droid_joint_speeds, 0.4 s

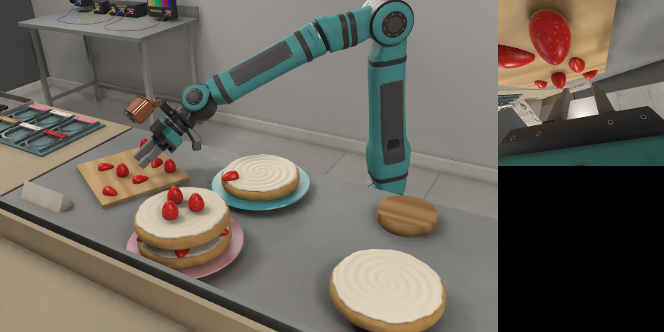R joints 63 -1 114 47 18 -55, 442 -630 76, 56 -60 -58, 73 68 0, 41. Camera 1494 57 699, -83 -30 -48, -31 95 -5

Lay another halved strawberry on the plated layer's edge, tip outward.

[-0.01, 0.06, 0.02, 0.18, -0.04, -0.20, 0.63]
